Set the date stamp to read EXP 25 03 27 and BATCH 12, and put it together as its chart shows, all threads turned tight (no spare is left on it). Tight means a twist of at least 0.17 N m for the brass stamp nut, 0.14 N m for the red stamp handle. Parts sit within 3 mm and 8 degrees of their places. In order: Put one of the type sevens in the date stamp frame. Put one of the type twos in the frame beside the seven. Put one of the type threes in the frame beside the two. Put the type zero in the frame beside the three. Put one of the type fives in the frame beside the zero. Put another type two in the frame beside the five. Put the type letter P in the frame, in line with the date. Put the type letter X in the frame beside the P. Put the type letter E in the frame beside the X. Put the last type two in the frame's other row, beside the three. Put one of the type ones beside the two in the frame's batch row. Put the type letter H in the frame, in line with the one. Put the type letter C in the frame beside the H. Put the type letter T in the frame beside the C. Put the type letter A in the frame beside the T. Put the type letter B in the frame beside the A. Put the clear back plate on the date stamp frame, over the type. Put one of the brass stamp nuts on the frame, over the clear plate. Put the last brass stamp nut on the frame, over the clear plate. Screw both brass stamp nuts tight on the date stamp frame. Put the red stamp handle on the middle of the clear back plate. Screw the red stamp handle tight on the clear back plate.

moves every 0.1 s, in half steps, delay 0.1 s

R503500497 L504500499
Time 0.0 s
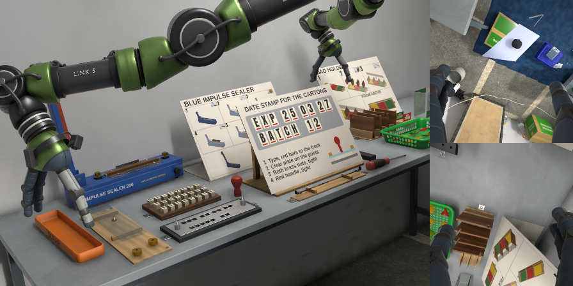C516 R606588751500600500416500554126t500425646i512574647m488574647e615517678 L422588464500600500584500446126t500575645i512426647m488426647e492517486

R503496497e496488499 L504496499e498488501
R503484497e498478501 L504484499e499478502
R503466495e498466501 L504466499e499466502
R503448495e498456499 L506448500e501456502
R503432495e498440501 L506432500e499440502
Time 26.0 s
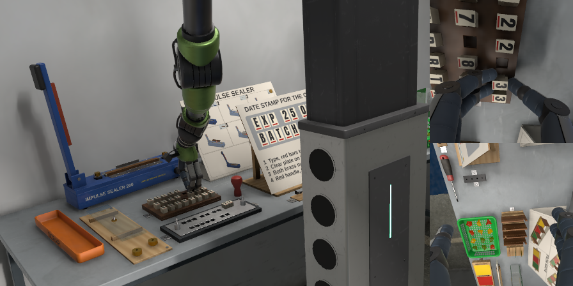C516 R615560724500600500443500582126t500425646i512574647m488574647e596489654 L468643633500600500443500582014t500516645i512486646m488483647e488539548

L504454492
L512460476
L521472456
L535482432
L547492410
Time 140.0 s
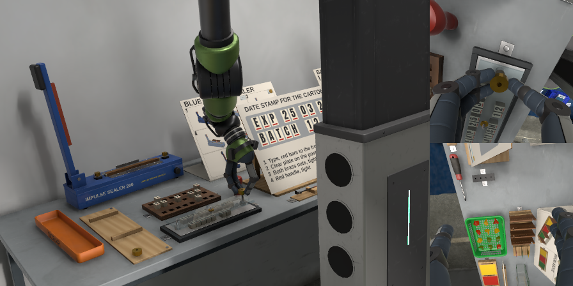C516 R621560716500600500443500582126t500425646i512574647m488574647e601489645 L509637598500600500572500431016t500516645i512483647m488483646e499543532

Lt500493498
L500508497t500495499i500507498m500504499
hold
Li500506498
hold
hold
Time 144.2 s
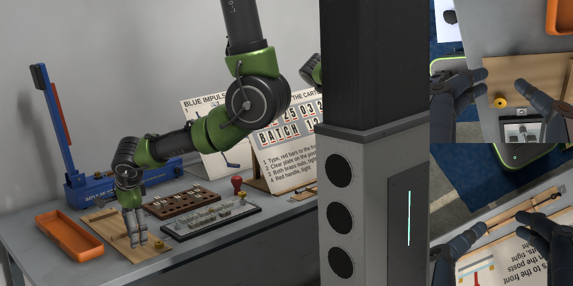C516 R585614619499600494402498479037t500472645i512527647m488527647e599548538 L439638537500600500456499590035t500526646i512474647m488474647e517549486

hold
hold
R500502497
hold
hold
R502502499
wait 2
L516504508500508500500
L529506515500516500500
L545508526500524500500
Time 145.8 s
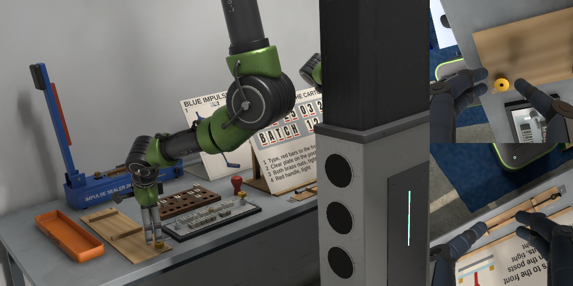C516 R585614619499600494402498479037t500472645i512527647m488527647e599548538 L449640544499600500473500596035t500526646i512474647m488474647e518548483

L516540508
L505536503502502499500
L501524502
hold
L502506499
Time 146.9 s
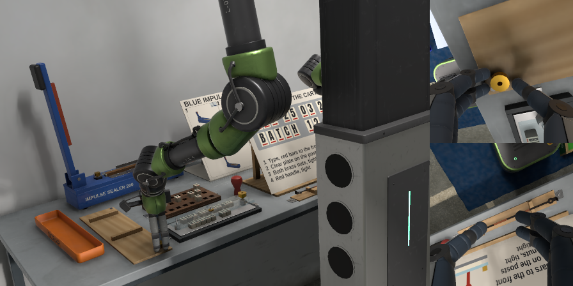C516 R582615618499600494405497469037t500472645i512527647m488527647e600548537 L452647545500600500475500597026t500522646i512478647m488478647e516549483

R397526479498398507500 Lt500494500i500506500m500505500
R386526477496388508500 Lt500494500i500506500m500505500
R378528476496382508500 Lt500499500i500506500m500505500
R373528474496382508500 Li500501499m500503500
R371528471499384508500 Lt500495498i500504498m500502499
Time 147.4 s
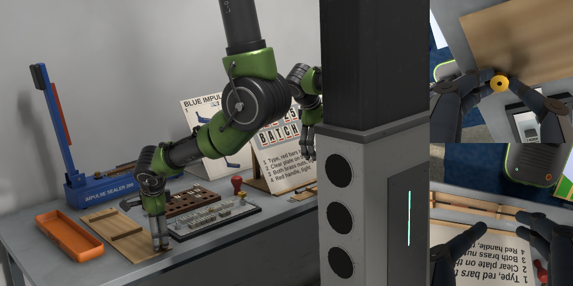C516 R562620614500600491446492416037t500472645i512527647m488527647e606547538 L452646545500600500475500597017t500517646i512483648m488484647e516549483

R371528469501386507500 L500502500t500490496i500506497m500504498
R370528464501390507500 L500484500t500488495i500508497m500506497
R372528463501394507500 L501462502t500490496
R374526462503400508500 L507436512500498500500t500491497
R378526461505406509500 L515420526500496500500i500509497
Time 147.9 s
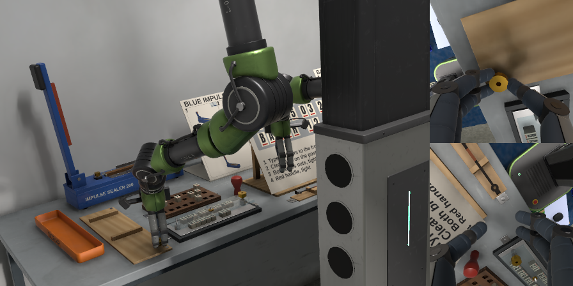C516 R538625608504600491515491402037t500472645i512527647m488527647e607548546 L452644546500600500475500597014t500515645i512483647m488484646e517548482

R382526460506414508500 L527426555500494500500
R391524461507422509500 L540446580500492500500
R400522464506432508500 L547472596500492500500
R414520468506442508500 L548494597502492499500
R428516475505454506500 L540510578
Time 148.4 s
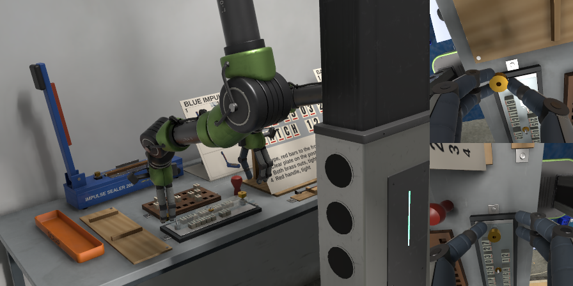C516 R517629601503600497564496423037t500472645i512527647m488527647e602550552 L458632557500600499471500596014t500515645i512483647m488484646e515548478

R446516479505466506500 L529520553502496499500
R463522486504478505500 L518520529
R483532491
R493538495
R499538498
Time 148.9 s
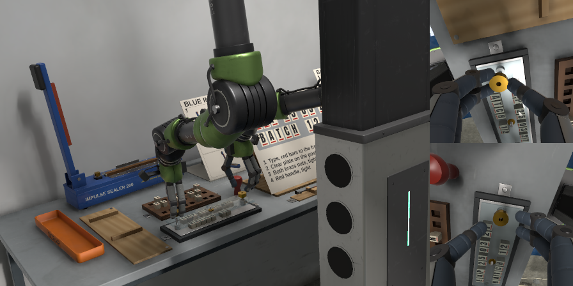C516 R508633598501600501577500437037t500472645i512527647m488527647e597550555 L462635566500600500469500595014t500515645i512483647m488484646e509549480

R499534498
R502528499
R502520499
hold
hold
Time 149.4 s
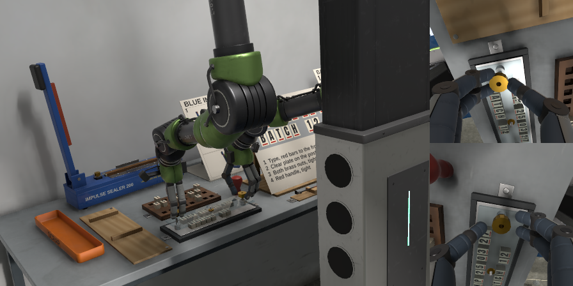C516 R508639598500600500578500437037t500472645i512527647m488527647e595551556 L462635566500600500469500595014t500515645i512483647m488484646e509549480

hold
hold
L500504500
L500508500
L501512502
L501514502
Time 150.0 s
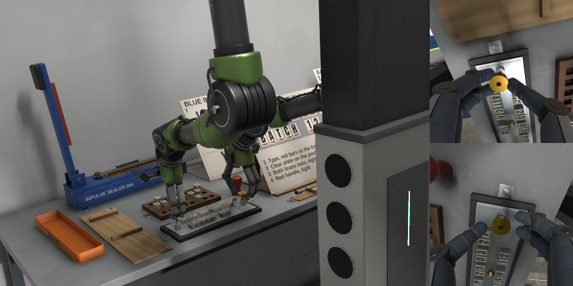C516 R508639598500600500578500437037t500472645i512527647m488527647e595551556 L462636566500600500469500595014t500515645i512483647m488484646e509549481

L501516502
L500516500
L502514499
hold
L502506499
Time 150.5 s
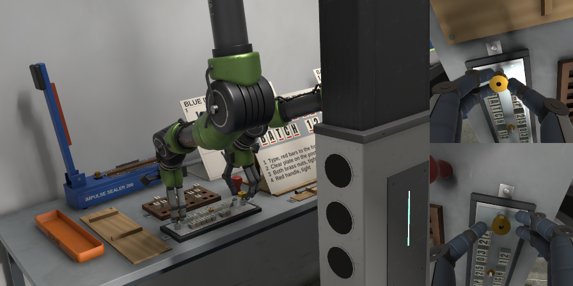C516 R508639598500600500578500437037t500472645i512527647m488527647e595551556 L462638567500600500469500595014t500515645i512483647m488484646e508549482

hold
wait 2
R500500500t500504500i500495500m500495500 Lt500488496i500511497m500509497
R500500503498500501500 Lt500488495i500512496m500510496
Rt500504500i500495500m500495500
Rt500504500i500495500m500495500 Lt500488495
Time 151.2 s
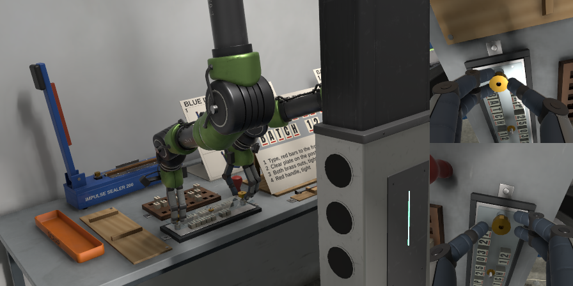C516 R508639598500600500578500437032t500475645i512523647m488523647e595551556 L462639567500600500469500595014t500515645i512483647m488484646e508550482

R500500500t500504500i500495500m500495500
Rt500504500i500495500m500495500
Rt500504500i500495500m500495500
R502502499500504500500t500504500i500495500m500495500 L502500499500506500500
R502502499500530500500t500504501i500499500m500499500 L502502499500530500500
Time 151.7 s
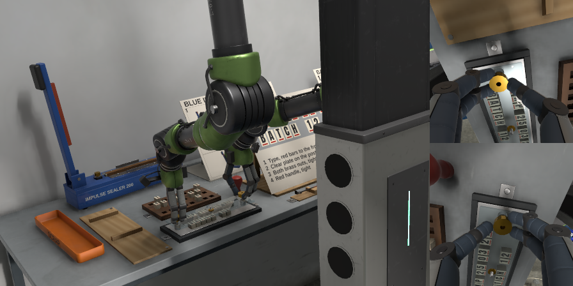C516 R508639598500600500577500437020t500481645i512517647m488517647e595551556 L462639567500600500469500595013t500514645i512483647m488484646e508550482

R502502499500560500500t500502499i500497499m500497499 L503502498500560500500
R502502499500586500500t500507497i500493497m500493497 L503502498500586500500
R503502500502612499500t500512495i500490496m500489496 L503500498500612500500
R501500502502632499500t500512495 L503500500502632499500
R501500502503648500500t500512495 L503500500503648498500
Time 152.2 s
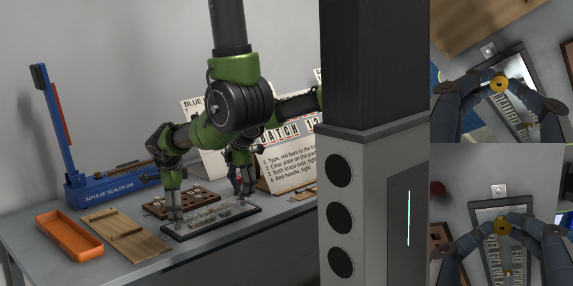C516 R508639598500600499550499413015t500483645i512514646m488515646e592551557 L462639566500600499505501600013t500515645i512484647m488485646e508550485

R501500502503656500500 L502500499503658498500
R501498502503660500500i500492497 L502500499503660498500
R500498500502660499500t500511496i500491497m500490497 L502500499502662499500
R502498499500660497500 L502500499500662497500
R502498499500660497500 L502500499499662498500
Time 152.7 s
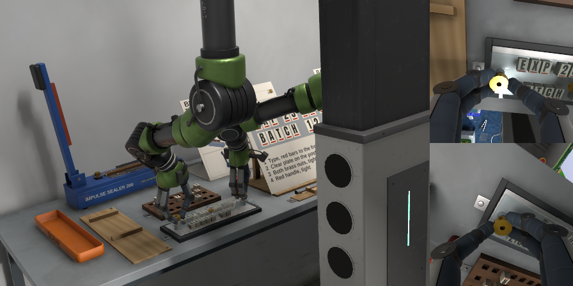C516 R508639598498600499454499411014t500483644i512514646m488515646e577550561 L463639566499600500586501550013t500515645i512484647m488485646e499551496

R502498499500660497500 L500500497499662498500
R502498499498660497500 L500500497499660498500
R502498499498660497500 L500500500497660500500
R502500499497660500500 L500500500497660500500
R500500497497660500500 L500500500496662501500
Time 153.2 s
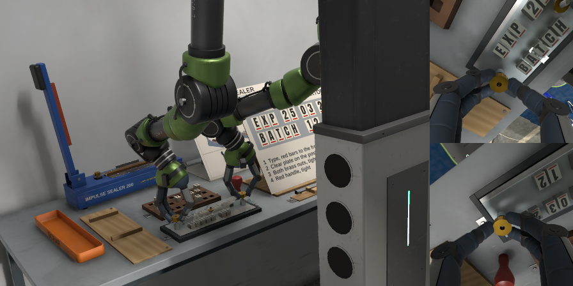C516 R508639598499600501400499495014t500483645i512514646m488514647e564546568 L462639566499600502587501450013t500515645i512484647m488485646e492549508

R500498497497660500500 L500500500496662501500
R500498497497662500500 L501500502497662502500
R500498497497662500500 L501500502498662501500
R500498497498660501500 L501500502498662501500
R500498497498660501500 L501500502498662501500
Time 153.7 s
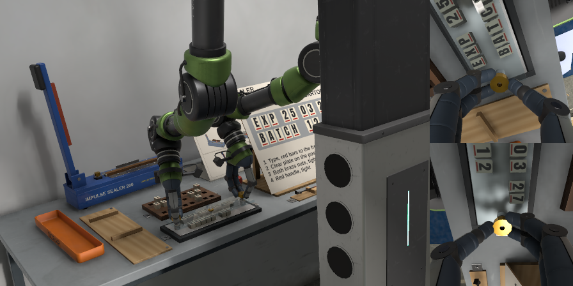C516 R508639598500600501446499584014t500483645i512514646m488514647e566546573 L462639566501600501501501400013t500516645i512485646m488485646e494549510

R500498497497660502500 L501500502500662503500
R500498497497660502500 L501498502500662503500
R500498497497660502500 L501498502501662504500m500508498
R499498498498660501500 L501500502501662504500
R499500498500660503500 L501500502502662503500
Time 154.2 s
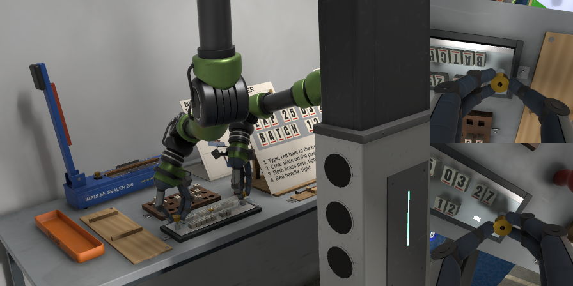C516 R508639598501600501545499589014t500483645i512514646m488515647e580550566 L462639566502600500414502449013t500516645i512485646m488486646e499551499

R500500497500658503500 L503500500502660503500
R500498497501646504500 L503500500502648503500
R502498499502630503500 L503500500504634505500
R500498500502614503500 L501500502505616503500
R497498500502582503500 L500498503505584503500
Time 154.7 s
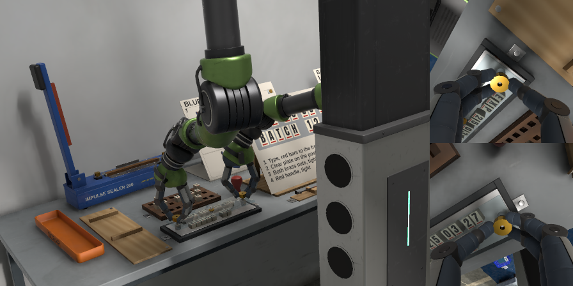C516 R508639598502600499599498510014t500483645i512514646m488514647e592551557 L462639566502600499411502545013t500516645i512485646m488486646e504550484

hold
R497498500501522504500
hold
hold
hold
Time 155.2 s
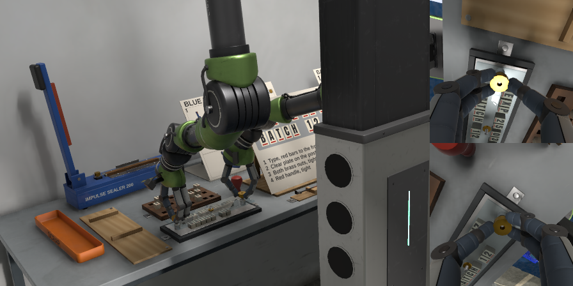C516 R508639598500600499597500474014t500483645i512514646m488514647e595551556 L462639567500600500433500574013t500516645i512484647m488486646e507550482

R500500497502496499500t500509497i500493498m500492497 L502500499500498500500t500489496i500508497m500506497
R500500497502494499500t500503499i500497499m500497499 L502500499500494500500t500496499i500503499m500502499
R502498499500488500500t500499500i500501500m500501500 L502498499500488500500t500501500i500499500m500499500
R502496499500478500500t500498500i500502500m500502500 L504498499500480500500t500502500i500498500m500498500
R503498498500452500500t500497500i500503500m500503500 L503498498500454500500t500503500i500497500m500497500
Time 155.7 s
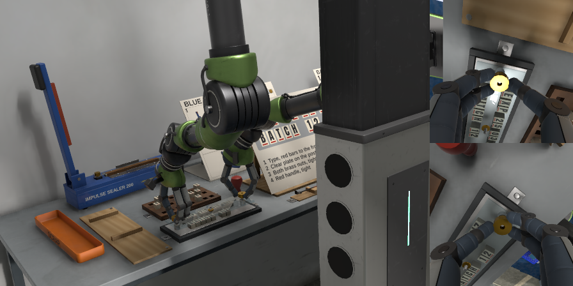C516 R508639598500600500597500477017t500482645i512516647m488516647e595551556 L462639567500600500430500572017t500517646i512483647m488484646e507550482

R503500498500424500500t500496500i500503500m500504500 L503498498500424500500t500504500i500496500m500496500
R502500499500396500500t500495500i500505499m500507499 L500500497500396500500t500506499i500495499m500495500
R500500497498374501500t500496500m500505499 L497500500498374501500t500505499i500497499m500496500
R499500498500358503500i500503500m500503500 L497500500500358503500t500504499i500499500
R498500497500348503500t500500501 L497500500500348503500t500501500
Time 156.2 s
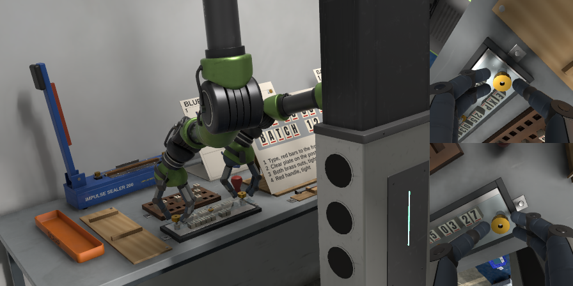C516 R508638598501600500595499533029t500476645i512521646m488522646e591551558 L462639566502600500403502524029t500524645i512478646m488479646e504550485

R499500498498344501500t500501500 L499500498500344503500t500499500
R500500497497342500500t500501500 L502500499498342501500
R503500498497342500500 L503500498497342500500
R503500498497342500500 L503500498496342498500
R503498498499342498500 L502500496496342498500t500500501
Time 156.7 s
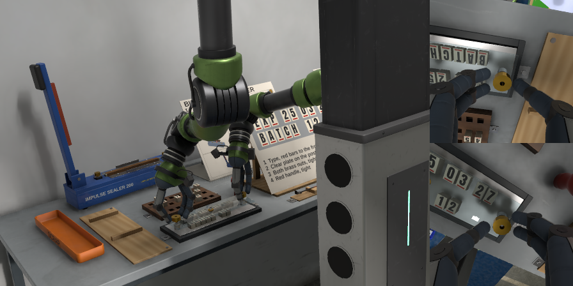C516 R508638598499600501522499598029t500476645i512522647m488523647e578549567 L462639566500600502429501430029t500524645i512478647m488478646e499550500

R503498498499342496500 L502500496496342498500
R503500498499342496500 L502498496498342497500
R506500498499342496500 L503498498498342497500
R506500498500342497500 L503500498498342497500
R504500499500342497500 L503500498499342498500
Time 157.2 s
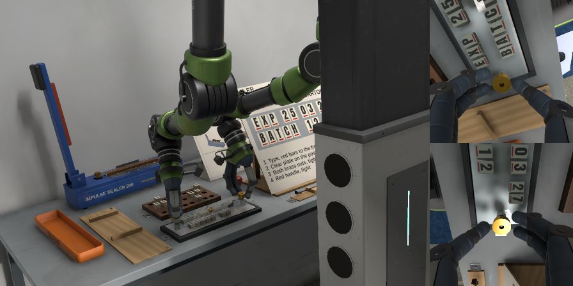C516 R508638598498600500428499569029t500476645i512522647m488523647e565546572 L462638566499600501524501403029t500524646i512478647m488478646e493549511

R503500500502342499500 L503500498499342498500
R503500500503342498500 L504500499499342498500
R504500499503342498500 L503500500500342497500
R503500500503342498500 L503500500500342497500
R503500500502342499500 L503500500500342497500
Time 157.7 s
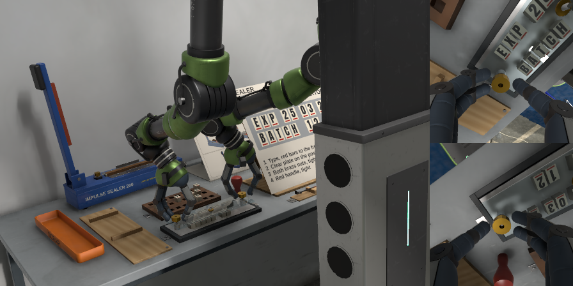C516 R508638598499600499404499473029t500476645i512522647m488523647e565546568 L462639566499600500596501470029t500524646i512478647m488478646e492549507

R503500500502342499500 L503500500500342497500
R503500500502342499500 L504500499502344499500
R502500499503342500500 L503500500502342499500
R502502499503342500500 L502500499503342500500
R502502499502342503500 L500500500503342500500
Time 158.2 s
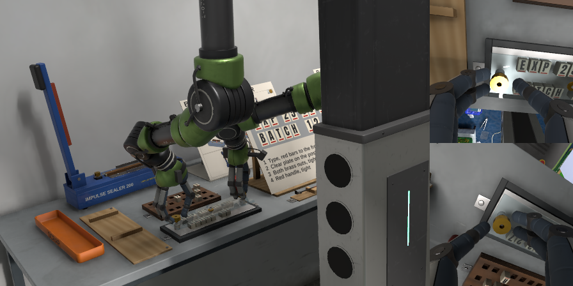C516 R508638598501600498473499404029t500476645i512522647m488523647e578550561 L462639567500600499575501567029t500524646i512478647m488478646e500551496

R500500500502348503500 L500500500501348502500
R500500500501364504500 L500500500501364502500
R498500501501380504500 L500500500502380503500
R498500501502400506500 L500500503504400505500
R497500502502432506500 L501500504505432503500
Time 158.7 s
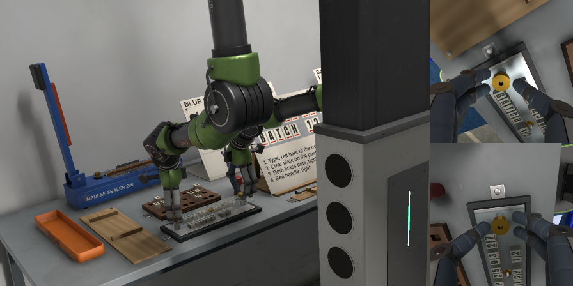C516 R508638598502600499561498421029t500476645i512522647m488523647e592551557 L462639566501600498491502600029t500524646i512478647m488478646e508550485

hold
R500500500501484502500
hold
hold
hold
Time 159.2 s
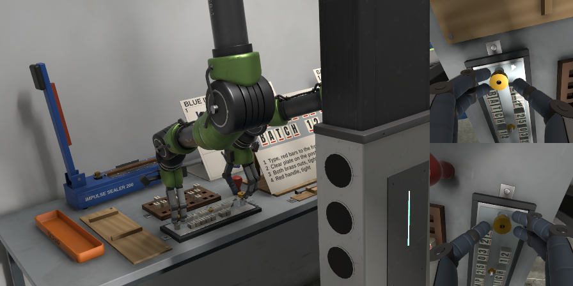C516 R508638598500600500577500437029t500476645i512522647m488523647e595551556 L462638567500600500469500595029t500524646i512478647m488478646e508549482

hold
R500504500t500505500i500495500m500495500 L500502497t500494500i500505500m500505500
R499508498 L499504496
Rt500505500i500495500m500494500 Lt500494500i500505500m500505500
R499506498501504502500t500505500i500495500m500494500 L499504496498504501500t500494500i500502500m500505500
R502504499500530500500t500500501i500495500m500494500 L500502497498530501500t500499500i500500499m500505500
R503502498500558500500t500501500i500499500m500499500 L502502496497558500500t500497498i500503499m500501499
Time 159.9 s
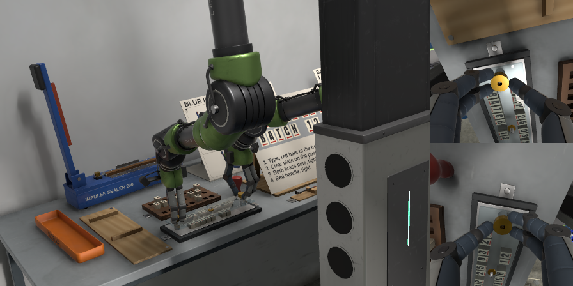C516 R507639598500600500577500437018t500482646i512517647m488517647e595551556 L462639567500600500469500595018t500518646i512482647m488483647e508549482

R502502499500586500500t500506497i500496498m500496498 L503502498499586498500t500492496i500506498m500504498
R501502502500612500500t500512495i500494497m500493497 L503502500500612500500t500486494i500509497m500507497
R501500502501632502500t500514494i500492497m500490496 L501500502502634499500t500486494i500509497m500508497
R501500502503648500500 L503500500504648499500t500487495
R500498500503656500500 L503500500503656498500i500507498m500508497
